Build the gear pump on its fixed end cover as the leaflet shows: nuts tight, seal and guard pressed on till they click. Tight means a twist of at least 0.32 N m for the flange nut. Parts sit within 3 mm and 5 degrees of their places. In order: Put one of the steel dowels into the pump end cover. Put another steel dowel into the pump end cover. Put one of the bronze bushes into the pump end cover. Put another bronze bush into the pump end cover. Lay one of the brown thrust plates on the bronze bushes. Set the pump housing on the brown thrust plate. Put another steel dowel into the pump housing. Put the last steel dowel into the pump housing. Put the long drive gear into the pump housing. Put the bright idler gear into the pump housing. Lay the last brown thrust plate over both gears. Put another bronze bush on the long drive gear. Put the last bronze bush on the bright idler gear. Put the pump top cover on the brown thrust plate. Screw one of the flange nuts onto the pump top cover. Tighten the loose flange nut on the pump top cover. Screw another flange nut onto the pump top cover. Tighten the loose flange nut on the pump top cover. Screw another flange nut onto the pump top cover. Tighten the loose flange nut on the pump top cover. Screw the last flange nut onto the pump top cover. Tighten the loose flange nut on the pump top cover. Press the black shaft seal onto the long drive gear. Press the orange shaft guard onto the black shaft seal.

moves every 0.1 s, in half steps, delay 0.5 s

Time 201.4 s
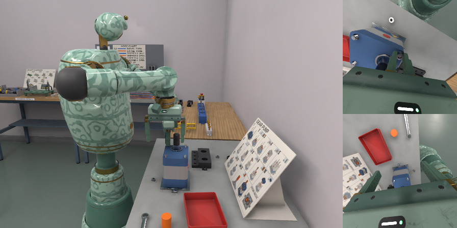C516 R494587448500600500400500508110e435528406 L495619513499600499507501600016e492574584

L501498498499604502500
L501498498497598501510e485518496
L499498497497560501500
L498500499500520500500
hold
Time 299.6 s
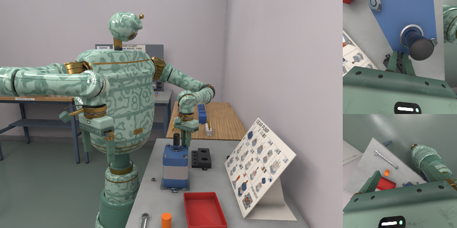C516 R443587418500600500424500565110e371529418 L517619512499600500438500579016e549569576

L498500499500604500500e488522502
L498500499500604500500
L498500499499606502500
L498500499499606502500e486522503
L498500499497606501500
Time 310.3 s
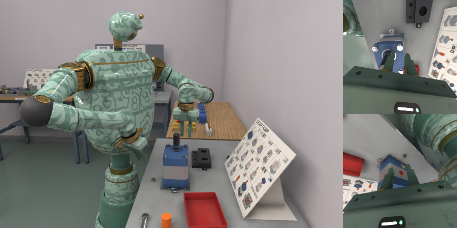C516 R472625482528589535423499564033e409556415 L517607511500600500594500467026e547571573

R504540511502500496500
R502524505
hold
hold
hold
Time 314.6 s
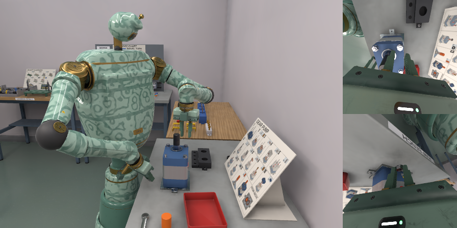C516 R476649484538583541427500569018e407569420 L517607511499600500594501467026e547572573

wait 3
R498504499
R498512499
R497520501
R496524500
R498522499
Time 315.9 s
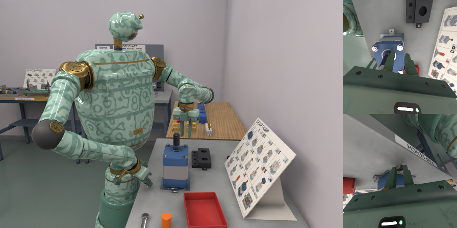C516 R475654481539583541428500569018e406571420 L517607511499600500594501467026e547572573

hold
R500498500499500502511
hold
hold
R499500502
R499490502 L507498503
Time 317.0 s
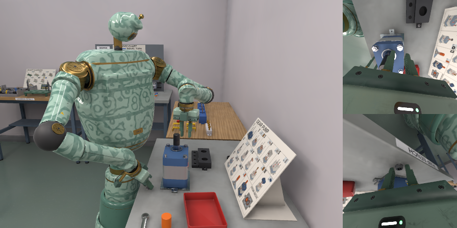C516 R475655481538583540428499569029e407571421 L517607511500600500594500467026e547571574

R495454502478430510500 L593494522
R494466499475426509500 L593494521
R494474499473426506500 L579496519
R496480498475426502500 L557496514
R499488497475426498500 L534496508
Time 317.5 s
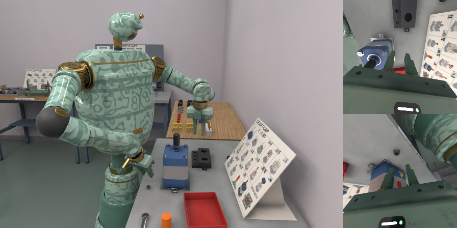C516 R474638482520589542410501543032e418554416 L537606516499600500594501467026e548571584

R501492498476426494500
R502502496478426491500e563456540
R503514497480428487500 L499500502
R504530500482434486500e544500534
R504550500486446487500e524540519
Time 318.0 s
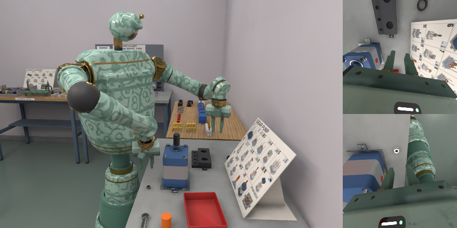C516 R473632482494597523403500474032e439538422 L556605520499600500594501467026e548570588

R503556499491464490500e506560507
R501546498496482494500e497550501
R500528500499494497500e499528502 L498498499
R499512502e501512503
Re498504499
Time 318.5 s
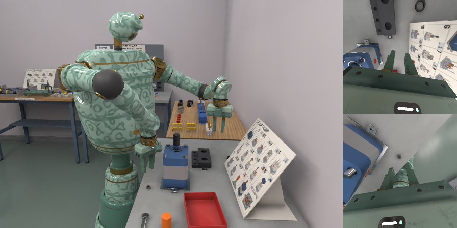C516 R475639481497600502438499422032e452536431 L556605520500600500594500467026e548570589

hold
hold
hold
hold
hold
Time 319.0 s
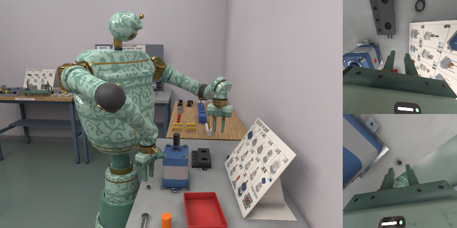C516 R475646481500600500445500417032e452543432 L556605520500600500594500467026e548570589

R500506500
R500516500
R500528500500498500500
R500536500
R500534500
R500530500
R498522499
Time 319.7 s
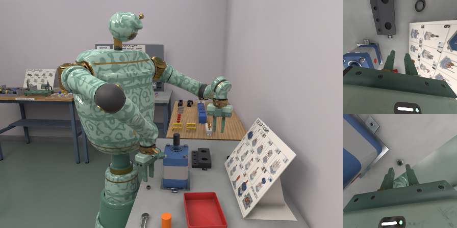C516 R475647481499600500445500417032e452545432 L556605520500600500594500467026e548570589

R498512499e491518496
R500506500
hold
hold
R499498502501500498468
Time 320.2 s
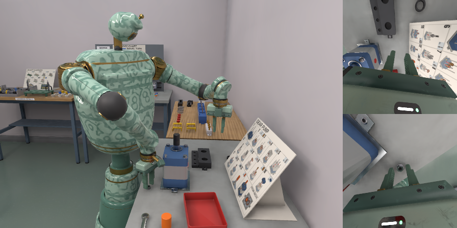C516 R475656481499600500445500416032e452551434 L556605520500600500594500467026e548570589

hold
hold
hold
hold
hold
R498482499
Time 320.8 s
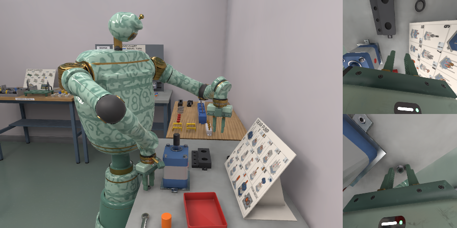C516 R475657481500600500445500416017e451553433 L556605520500600500594500467026e549570589

R498460499
R500436500
R500416500
R502406501499498502500
R504404502
R510404502499496502500
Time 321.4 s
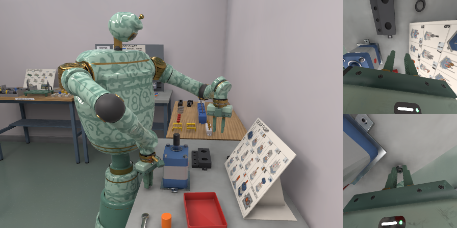C516 R475653481500600500445500416016e451550432 L556605520500600500594500467026e549570589

R520406504499492502500
R537416509499488502500
R554430512499482502500
R564454514500478500500
R564478514500478500500
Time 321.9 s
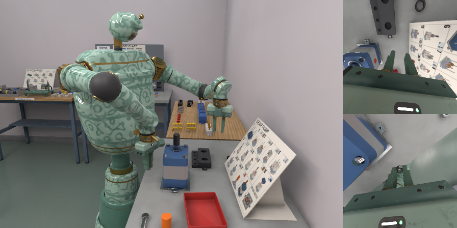C516 R476628481500600500447500415016e449531429 L556605520500600500594500467026e549570589

R546498509500484500500
R526508505501490498500
R511508500
hold
hold
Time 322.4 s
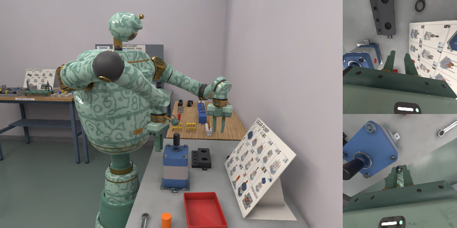C516 R490612484499600500462499408016e454520435 L556605520500600500594500467026e549570589

hold
hold
hold
hold
R498504499
R498512499
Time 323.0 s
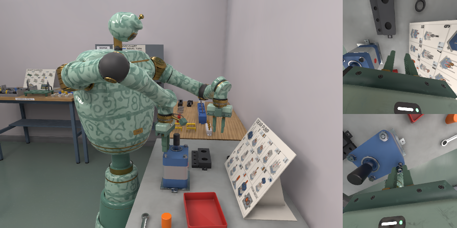C516 R494613484500600500466500406016e456521436 L556605520500600500594500467026e549570589

R500516500
R500516500
R498514499500500500500
R498510499
R499508502
R497506501
hold
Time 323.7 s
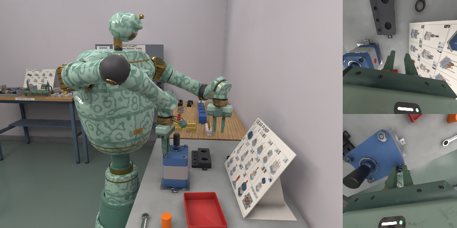C516 R494616484500600500466500406016e456523437 L556605520500600500594500467026e549570589

hold
hold
R497502501500544500500
R497500501499588502500
R497500501499602502500
R497500501500604500500
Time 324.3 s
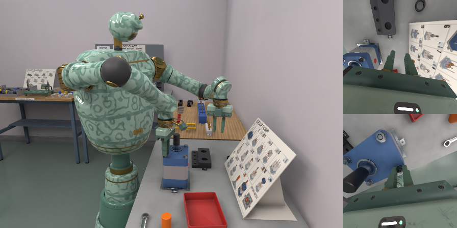C516 R494618484500600500466500406016e456524437 L556605520500600500594500467026e549570589

R499498502500604500500
R499498502500604500500
R499498502500604500500
R499498502500602500500
R499498502500602500500e490530489
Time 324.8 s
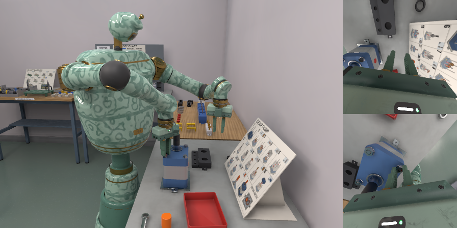C516 R494618484500600500412500452016e455528435 L556605520500600500594500467026e549570589

R499498502500602500500
R499498502500604500500
R499498502500604500500
R499498502500602500500
R499498502500602500500
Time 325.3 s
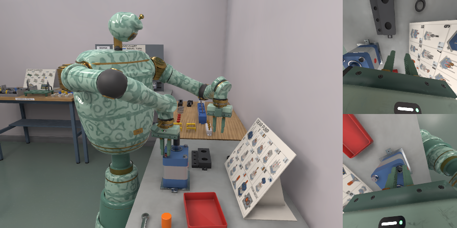C516 R494618484499600500411500546016e453535432 L556605520500600500594500467026e549570589

R499498502500602500500
R499498502500602500500
R499498502500604500500
R501498503500604500500
R502498501500602500500
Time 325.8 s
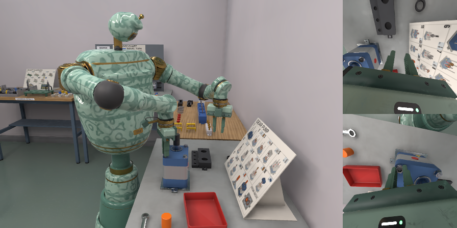C516 R494618484499600500490500599016e451543431 L556605520500600500594500467026e548570589

R502498501500602500500
R502498501500602500500
R502498501500602500500
R502498501500602500500
R502498501500596500510
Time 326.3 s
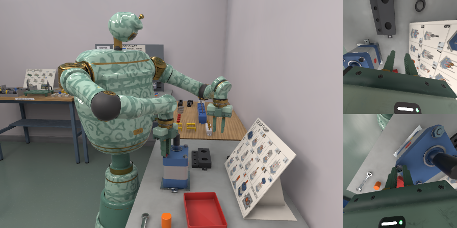C516 R494619484499600500577501563016e448552430 L556605520500600500594500467026e548570589

R502498501500560500500
R499498502500520500500
hold
hold
hold
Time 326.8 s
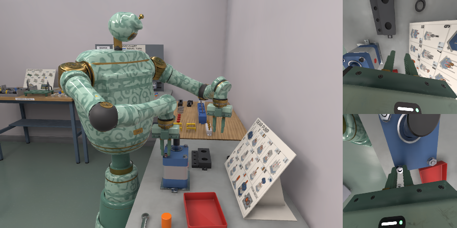C516 R494619484499600500596501473022e446561431 L556605520500600500594500467026e548570589

hold
R500498500500454500500
R500498500500410500500
R499500502500396500500
R497500501500396500500
R498498499500396500500
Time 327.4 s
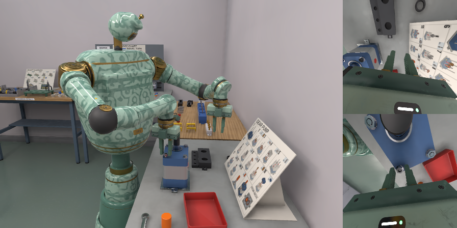C516 R494618484499600500593501464026e446562431 L556605520500600500594500467026e548570589

R500498500500396500500
R500498500502394501500
R500498500502394501500
R500500500500396500500
R497500501500396500500
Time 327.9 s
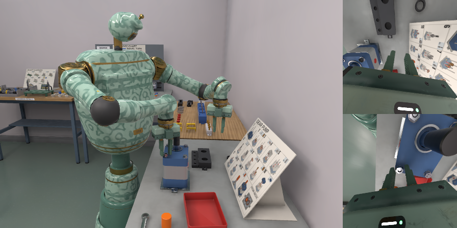C516 R494618484499600499584501554026e448552430 L556605520500600500594500467026e548570589

R497498501500396500500e506476502
R498498499500396500500
R500500500502394501500
R499500502502394501500
R498498499500396500500
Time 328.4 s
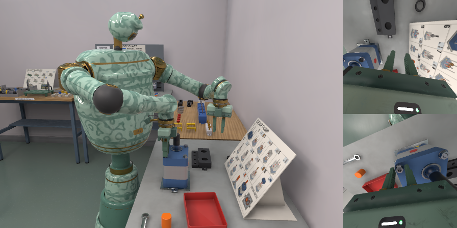C516 R494619484499600499499501600026e451543431 L556605520500600500594500467026e548570589

R498498499500396500500
R500498500500396500500
R500500500500396500500
R498500499502394501500
R497498501502394501500
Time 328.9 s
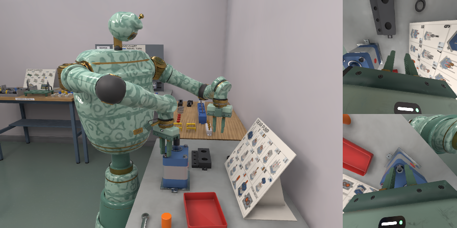C516 R494618484499600499415500552026e453535432 L556605520500600500594500467026e548570589

R499498502500396500500
R500500500500396500500
R500500500500396500500
R500498500500396500500
R497498501500394500500
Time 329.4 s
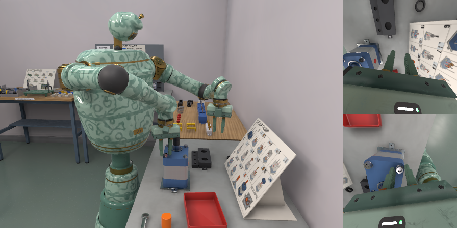C516 R494618484500600500410500456026e455528435 L556605520500600500594500467026e548570589

R498498499500402500500
R500500500499440502500
R500500500499480502500
hold
R497498501500500500474
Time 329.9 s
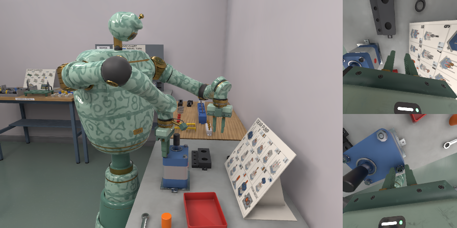C516 R494618484500600500489500401026e457523438 L556605520500600500594500467026e548570589

hold
hold
hold
hold
hold
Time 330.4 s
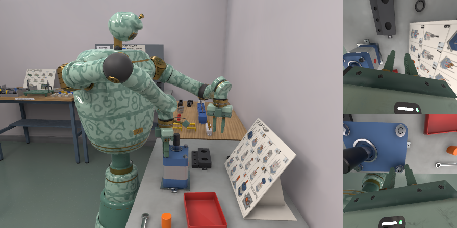C516 R494618484499600500516500401017e458521439 L556605520500600500594500467026e548570589

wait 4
R499498502500546500500
R499498502500590500500
R499498502501604498500
R499498502498606499500
R499498502500604500500e492524488
R497498501500604500500
R497498501500606500500
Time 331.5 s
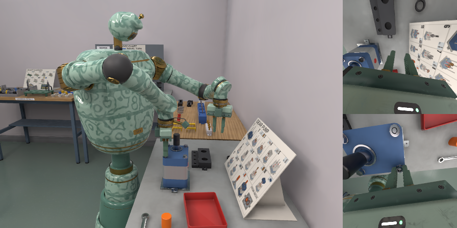C516 R494618484499600500483499401016e457523438 L556605520500600500594500467026e548570589

R497498501500606500500
R497498501500604500500
R497498501500604500500
R497498501500606500500
R497498501498606499500
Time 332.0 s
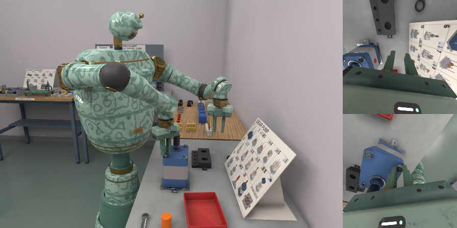C516 R494619484499600500407499462016e455529435 L556605520500600500594500467026e548570589

R497498501500604500500
R497498501500604500500
R497498501500606500500
R497498501500606500500
R497498503500604500500
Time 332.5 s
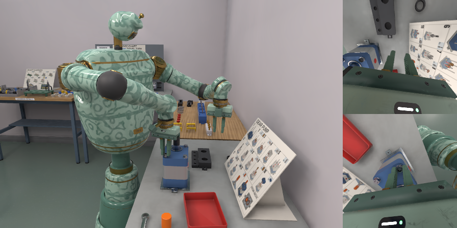C516 R494619484500600499419500558016e453536432 L556605520500600500594500467026e548570589

R497498503500604500500
R497498503500604500500
R497498503500606500500
R497498503500606500500
R497498503502604501500
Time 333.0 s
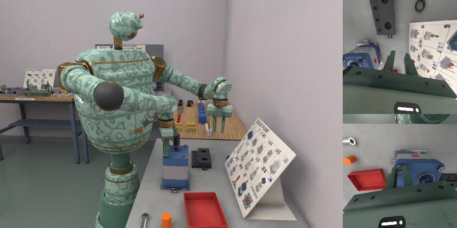C516 R494619484500600499505501600016e451544431 L556605520500600500594500467026e548570589

R498498504502604501500
R498498504500604500500
R498498504501604498500
R498496504501598498510
R500496504500560500500
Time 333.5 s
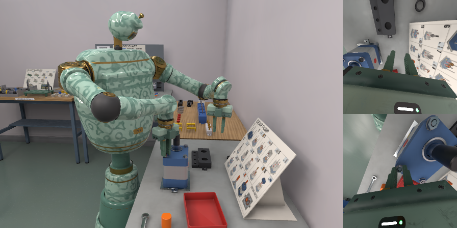C516 R494619484499600499587501549016e448553430 L556605520500600500594500467026e548570589

R500496504500520500500
R499500502
hold
hold
hold
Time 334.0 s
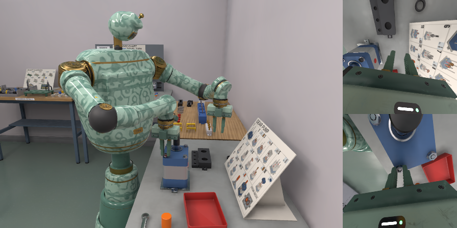C516 R494619484499600499594501466026e446561432 L556605520500600500594500467026e548570589

hold
R499498502500456500500
R500500500502410501500
R498500499502396501500
R498498499500396500500
R499498502501394498500
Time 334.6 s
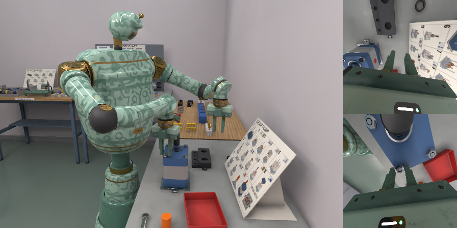C516 R494619484499600499593501465026e446561432 L556605520500600500594500467026e548570589

R499498502500394500500
R498498499500396500500
R498500499500396500500
R500500500500396500500e507476499
R500498500502396501500
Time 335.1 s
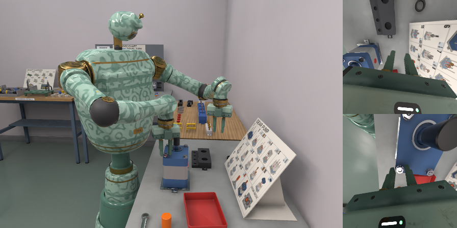C516 R494619484499600499589501546026e448552430 L556605520500600500594500467026e548570589

R498498499502396501500
R500498500500394500500
R499500502500394500500
R500498500500396500500
R498498499500396500500
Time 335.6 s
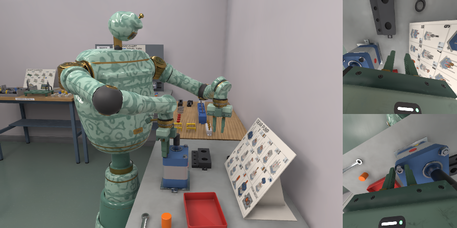C516 R494619484499600499509501600026e451544431 L556605520500600500594500467026e548570589

R498500499502396501500
R500500500502396501500
R499498502500394500500
R497498501500394500500
R498500499500396500500
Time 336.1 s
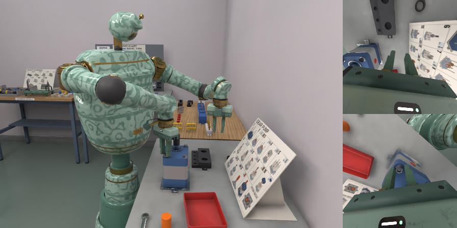C516 R494619484499600499421500561026e453535432 L556605520500600500594500467026e548570589

R500500500500396500500
R500498500500396500500
R498498499502396501500
R499500502502394501500
R500500500500394500500
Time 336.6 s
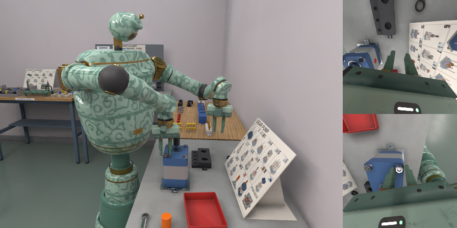C516 R494619484500600499406499465026e456528435 L556605520500600500594500467026e548570589

R500498500500402500500
R498498499500440500500
R500498500500480500500
hold
R499500502500500500474
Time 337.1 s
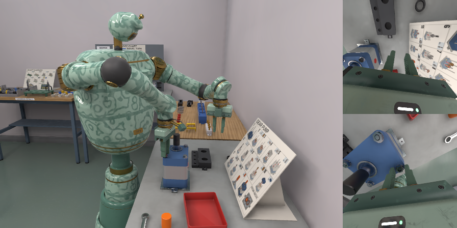C516 R494619484500600500479500402026e457523438 L556605520500600500594500467026e548570589

hold
hold
hold
hold
hold
